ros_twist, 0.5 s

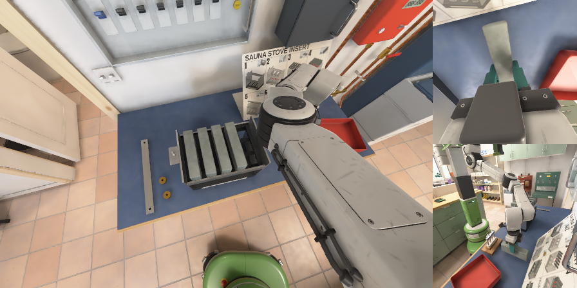R 888 -151 68, 0 1 -100, 29 -96 -1, 34. Camera 502 197 649, 41 1 -91, 3 -100 0

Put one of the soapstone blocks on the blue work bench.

twist: {linear: {x: 0.000, y: 0.000, z: -0.031}, angular: {x: 0.00, y: 0.00, z: 0.00}}
gripper: {position: 0.022}
